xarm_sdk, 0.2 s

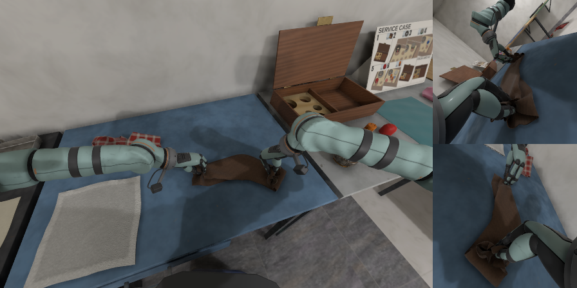R 471 -162 815, -15 -24 -96, 51 82 -28, 0, tips 13 31 106, 21 41 105, 4 41 106. L 471 68 802, 11 -29 -95, -35 88 -31, 1, tips 13 -31 105, 18 -46 106, 3 -44 106. Base. Head 2 38. Camera 191 3 1284, 64 3 -77, 3 -100 -1
right.set_servo_cartesian([470.8, -161.6, 815.4, -163.8, -0.1, 148.1])
right.set_gripper_position(0)
right.move_thumb(12.8, 31.1, 105.6)
right.move_index(20.9, 41.4, 105.4)
right.move_middle(4.4, 41.3, 105.7)
left.set_servo_cartesian([470.9, 68.1, 801.6, -162.0, 0.0, -158.5])
left.set_gripper_position(13)
left.move_thumb(13.3, -30.7, 105.0)
left.move_index(18.3, -45.6, 105.5)
left.move_middle(3.3, -43.6, 105.9)
base.move(0.0, 0.0, 0.0)
head.move(2.0, 38.0)

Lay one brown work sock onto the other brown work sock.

right.set_servo_cartesian([472.8, -158.5, 813.9, -164.1, 0.0, 148.1])
right.move_thumb(12.8, 31.1, 103.6)
right.move_index(18.9, 47.4, 105.4)
right.move_middle(3.4, 51.3, 105.7)
left.set_servo_cartesian([471.2, 68.2, 800.9, -162.1, -0.1, -158.5])
left.set_gripper_position(0)
left.move_thumb(14.7, -52.4, 96.3)
left.move_index(16.9, -32.5, 99.5)
left.move_middle(3.5, -35.6, 101.9)
base.move(0.2, -0.1, 0.0)
head.move(2.0, 37.9)
